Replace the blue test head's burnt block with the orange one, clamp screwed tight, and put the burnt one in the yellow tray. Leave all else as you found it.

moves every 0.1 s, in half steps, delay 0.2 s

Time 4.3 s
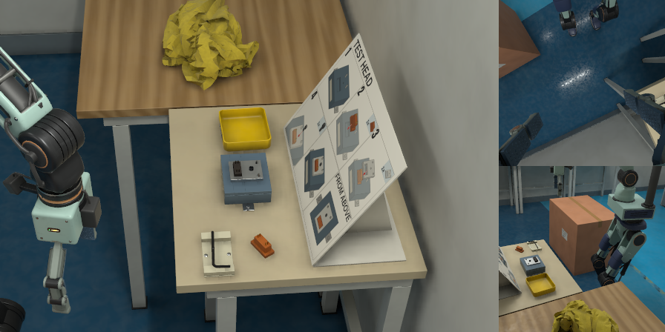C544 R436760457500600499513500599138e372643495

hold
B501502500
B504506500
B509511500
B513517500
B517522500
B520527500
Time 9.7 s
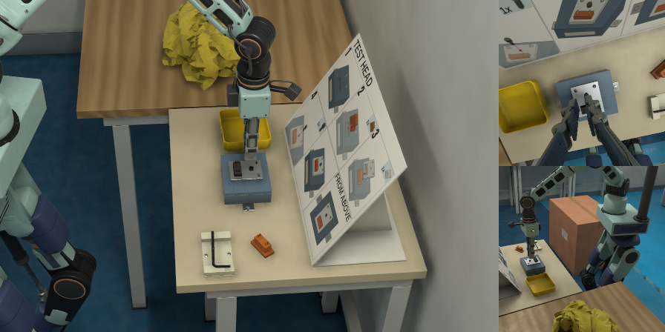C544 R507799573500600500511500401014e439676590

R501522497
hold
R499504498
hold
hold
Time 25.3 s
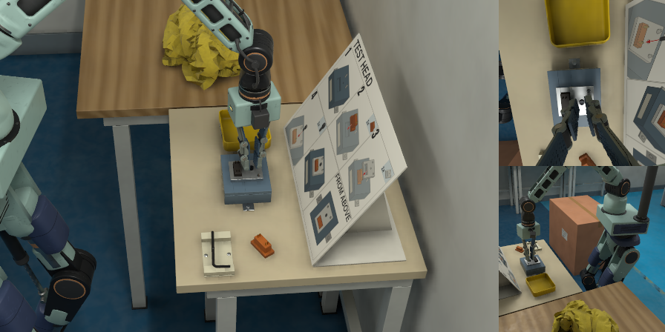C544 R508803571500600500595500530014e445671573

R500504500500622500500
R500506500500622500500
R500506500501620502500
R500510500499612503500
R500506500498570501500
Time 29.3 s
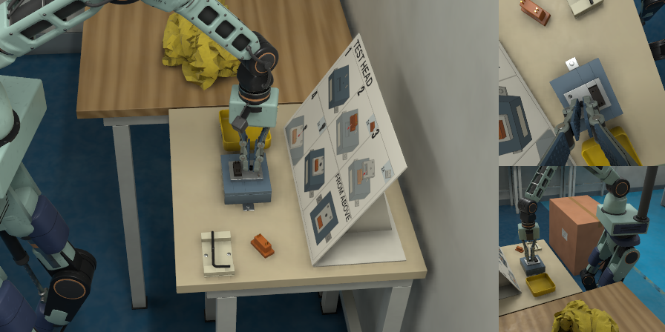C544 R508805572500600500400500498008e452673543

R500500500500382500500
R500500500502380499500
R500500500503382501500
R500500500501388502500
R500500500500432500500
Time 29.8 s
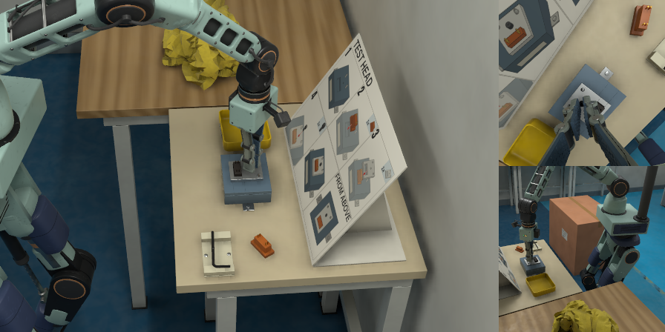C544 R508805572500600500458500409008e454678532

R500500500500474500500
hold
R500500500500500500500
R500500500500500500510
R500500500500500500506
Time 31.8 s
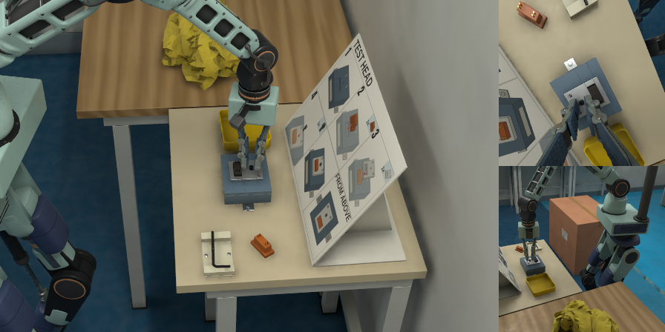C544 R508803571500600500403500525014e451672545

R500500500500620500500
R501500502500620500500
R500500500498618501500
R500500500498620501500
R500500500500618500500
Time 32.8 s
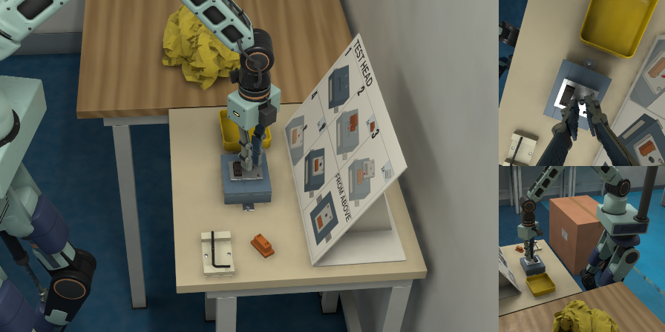C544 R508803571500600500580500560014e446670567

R500502500498620501500
R500502500498618501500
R500502500500620500500
R500506500500618500500
R500508500501620502500
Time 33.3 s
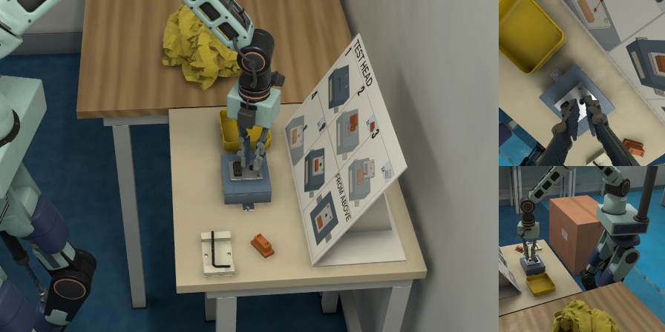C544 R508803571500600500589500454014e444673579

R501510502500610500500
R500506500500570500500
R500502500500524500500
hold
hold
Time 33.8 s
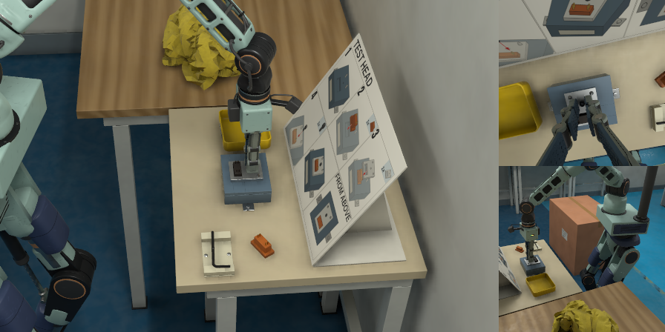C544 R508805571500600500513500401014e442678588

R500500500500500500486
hold
hold
hold
hold
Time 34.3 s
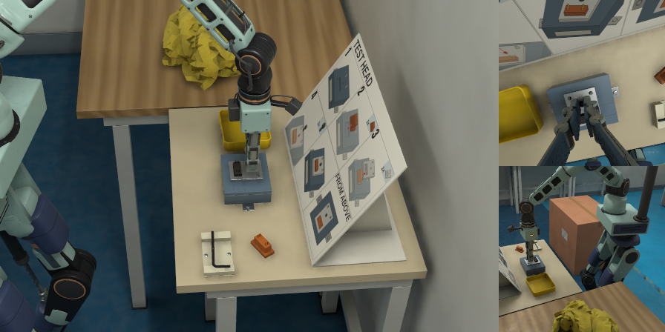C544 R508805571500600501511500401008e443678588

hold
R500500500500492500500
R500500500500450500500
R500500500500406500500
R500500500500386500500
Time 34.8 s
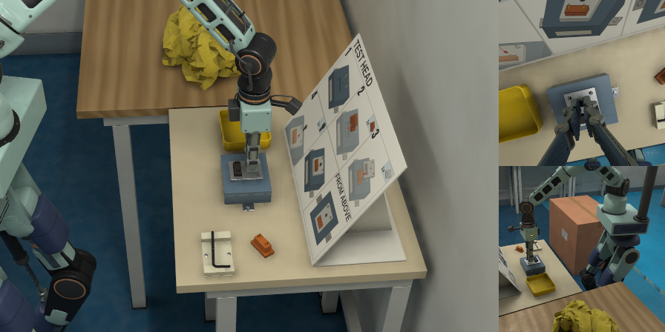C544 R508805571500600500513500401008e443678588

R499500498500384500500
R499500498500384500500
R499500498502382499500
R499500498502380499500
R499500498500382500500
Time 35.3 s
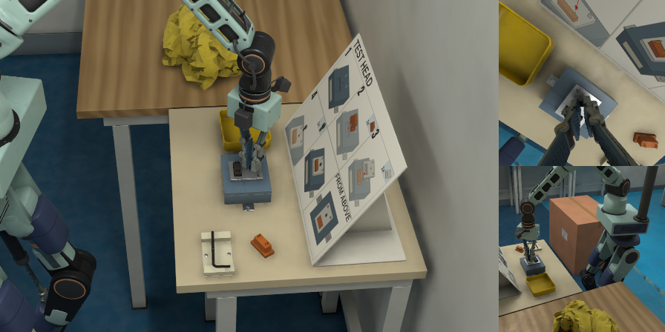C544 R508805571500600499590500457008e445674579

R499500498500382500500
R499500498500384500500
R499500498500384500500
R499500498501384502500
R499500498501382502500
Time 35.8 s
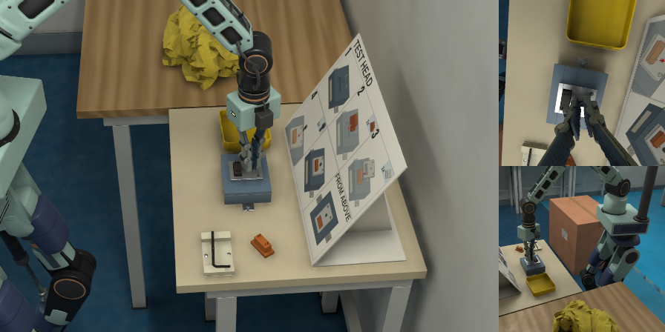C544 R508805571501600500578500562008e447671568

R499500498500382500500
R499500498500382500500
R500500500500382500500
R500500500501382502500
R500500500501382502500
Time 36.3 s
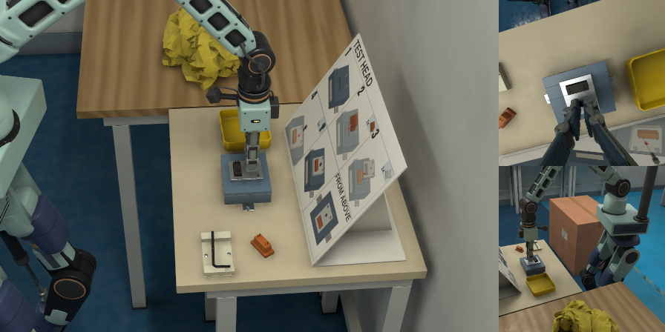C544 R508805571501600500480500598008e449671556

R500500500500382500500
R500500500500382500500
R500500500500382500500
R500500500501382502500
R500500500501382502500
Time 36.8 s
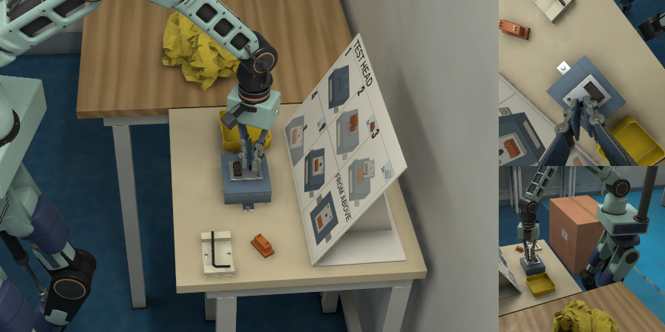C544 R508805572500600499404500527008e451673545

R500500500501382502500
R500500500502382499500
R500500500503382501500
R500500500501384502500
R500502500500384500500
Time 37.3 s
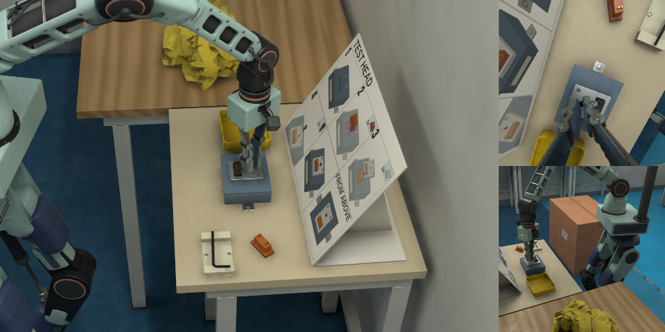C544 R508805572500600499433500425008e453677535

R500502500502380499500
R500504500501390502500
R500504500501432502500
R500504500500476500500
hold
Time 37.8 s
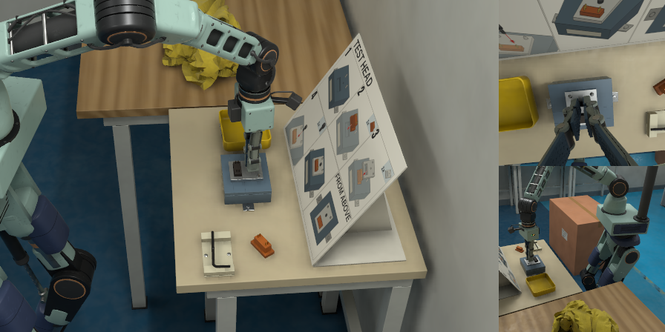C544 R508804572500600500534500406008e455683525

R500504500500500500500
hold
hold
R500504500500502500540
R500504500500502500540
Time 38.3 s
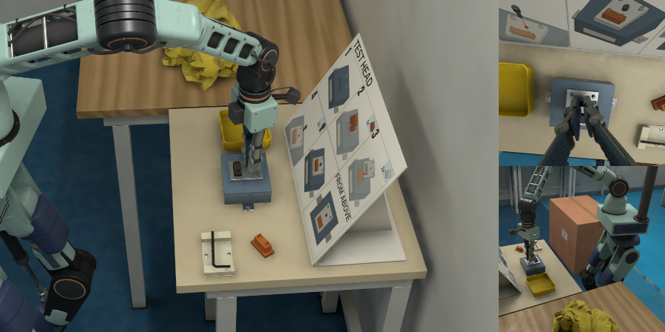C544 R508804572500600500545500411008e455684524

R500504500500502500540
R500502500500502500540
R500500500500500500540
R501502497500500500528
hold
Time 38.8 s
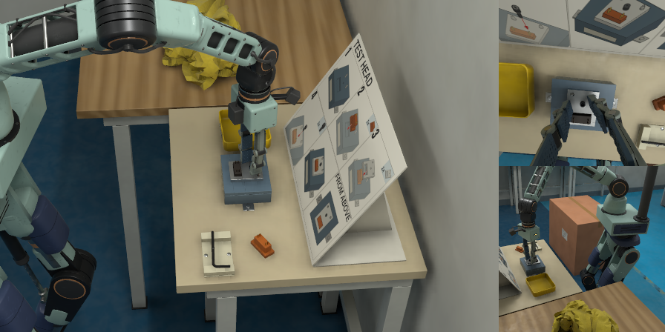C544 R508805572500600500545500411046e455684524

R500500500
R498500501500504500500
R496502500500522500500e500500500
R492506502500540500500
R494512501500546500500
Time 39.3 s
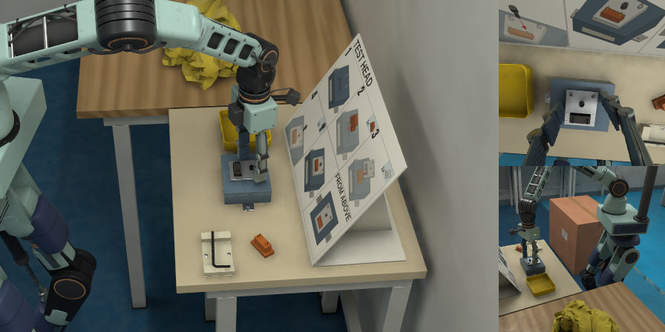C544 R508805572500600500542500409068e455684524

R496514502500544500500
R499508498500528500500
R500502500
hold
hold
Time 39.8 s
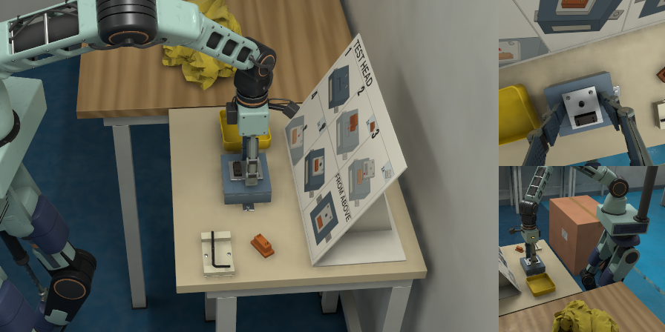C544 R507807572500600500510500400068e455683526

R500500500500500500460
R500500500500500500460
R500500500500500500460
R500500500500500500460
R500500500500500500490
R500500500500500500490
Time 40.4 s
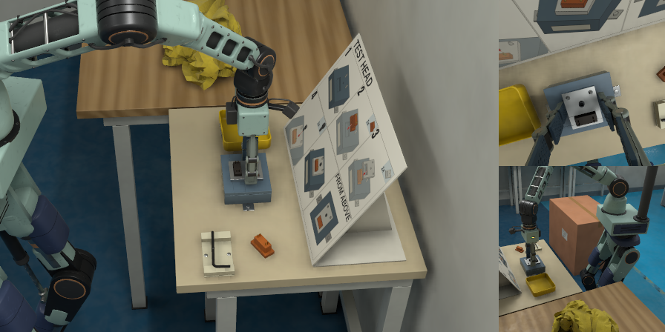C544 R507807572500600500510500400057e455683527

R500498500500500500490
R500492500
R500488500
R500490500
hold
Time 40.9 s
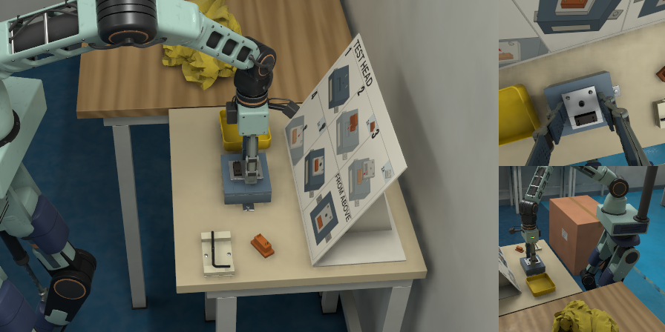C544 R507807572500600500510500400057e455682527

R500498500
hold
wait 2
R500480500
R496460500
R472452497
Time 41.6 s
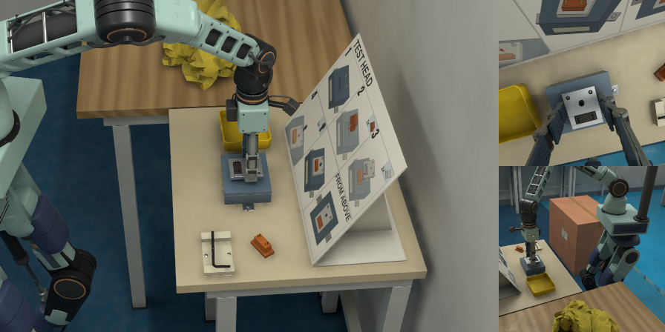C544 R507806572500600500510500400057e454682526

R449458495
R426474492
R413494492
R413516492
R429532493
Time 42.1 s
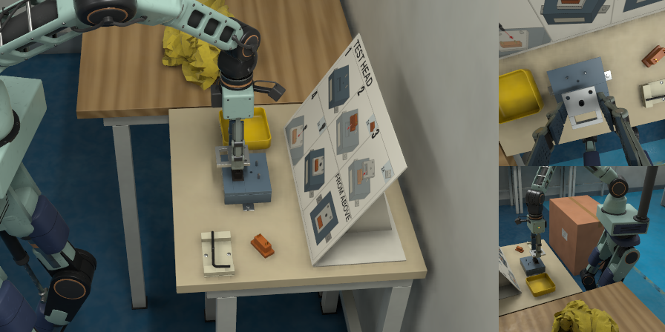C544 R497796571501600500510500400057e446671524

R459554497
R485570500
R498566501
R502554499
R502538499
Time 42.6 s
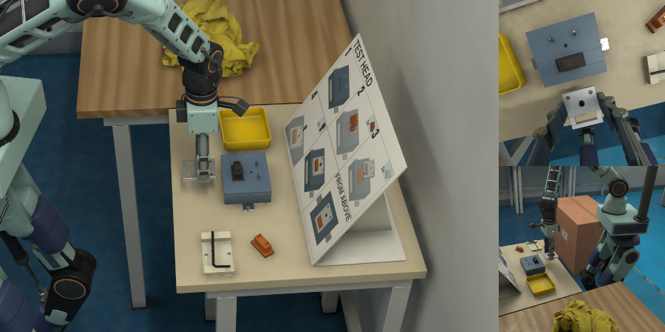C544 R482807569500600500510500400057e446669526

R500528500
hold
R500504500
hold
hold
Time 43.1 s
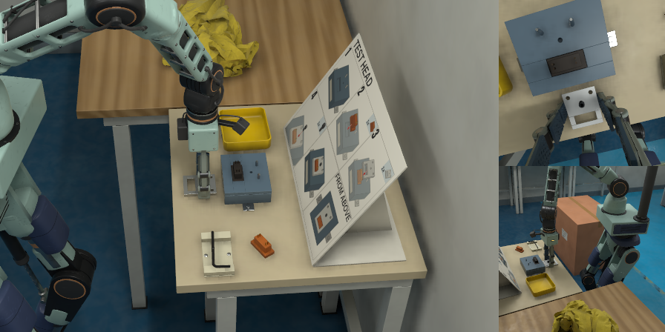C544 R482816569500600500510500400057e451675528

R500502500500500500511
hold
hold
R500500500
R500488500
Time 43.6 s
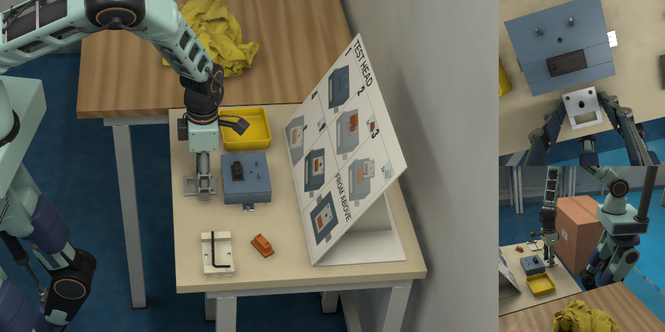C544 R482817569500600500510500400068e451675528

R500468500
R507450501
R519438502
R539446504500498500500
R562470505
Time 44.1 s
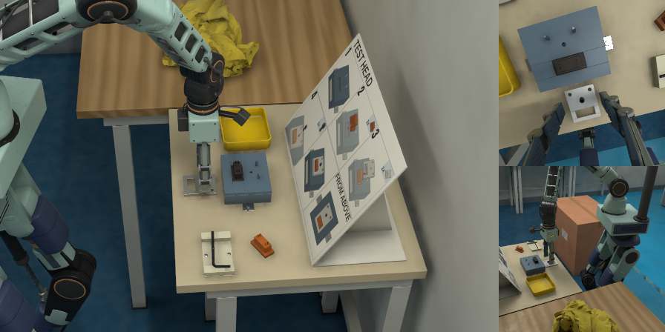C544 R483809570500600500510500400068e448672527

R567496507
R562508506
R544512504
R525518502
R513518500
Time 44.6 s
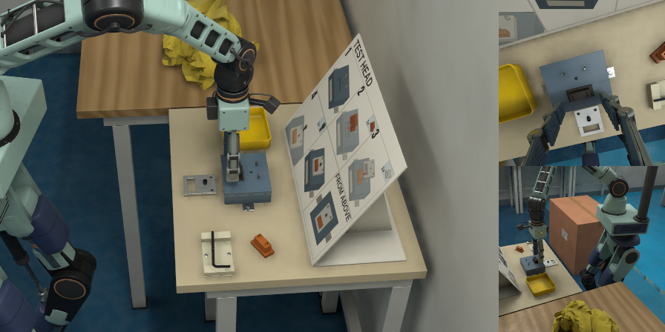C544 R498804571500600500511500401068e450675525

hold
hold
hold
hold
R500500500500498500460
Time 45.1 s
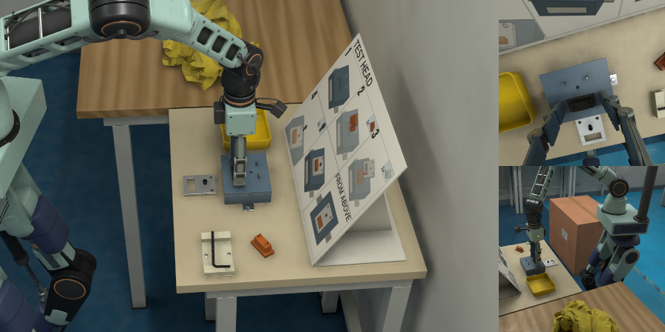C544 R501807571500600500511500401068e453679526

R500500500500498500460
R500500500500500500460
R500500500500500500460
R500500500500500500460
R500500500500500500490
